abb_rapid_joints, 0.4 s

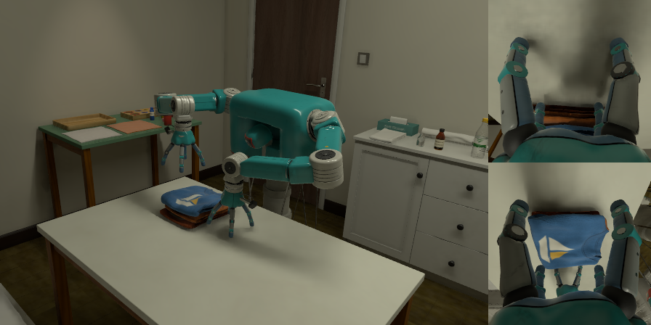R joints 89 31 -62 92 90 -100 -65, 450 -52 173, 1 0 -100, -80 59 -1, 126, tips 0 -73 123, 73 0 123, 0 73 123, -73 0 123. L joints 68 56 -71 112 -100 79 123, 422 196 25, 1 -8 -100, 60 80 -6, 126, tips 0 72 124, 73 0 123, 0 -73 123, -72 0 123. Torso joints 375. Base. Camera 1164 1118 655, -62 -71 -33, -76 64 3
T_ROB_R: MoveAbsJ [89.1,31.5,-62.5,92.3,90.0,-99.9,-65.1], vmax, fine, tool0;
T_ROB_R: g_MoveTo 126.1;
T_ROB_R: Set_thumb [0.0,-72.9,123.0];
T_ROB_R: Set_index [72.9,0.0,123.2];
T_ROB_R: Set_middle [0.0,72.7,123.1];
T_ROB_R: Set_ring [-72.7,0.0,123.1];
T_ROB_L: MoveAbsJ [67.7,56.0,-70.8,112.3,-100.3,79.0,123.1], vmax, fine, tool0;
T_ROB_L: g_MoveTo 126.1;
T_ROB_L: Set_thumb [0.0,72.2,123.6];
T_ROB_L: Set_index [72.8,0.0,123.3];
T_ROB_L: Set_middle [0.0,-72.6,123.2];
T_ROB_L: Set_ring [-72.2,0.0,123.3];
Set_torso [375.0];
Set_base [0.0,0.0,0.0];

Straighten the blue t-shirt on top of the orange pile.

T_ROB_R: Set_index [72.7,0.0,122.7];
T_ROB_R: Set_middle [0.0,72.8,123.2];
T_ROB_R: Set_ring [-73.3,0.0,123.1];
T_ROB_L: MoveAbsJ [68.0,54.9,-70.9,112.1,-100.5,79.3,123.8], vmax, fine, tool0;
T_ROB_L: Set_index [72.7,0.0,123.3];
T_ROB_L: Set_middle [0.0,-72.4,123.0];
T_ROB_L: Set_ring [-72.5,0.0,123.1];
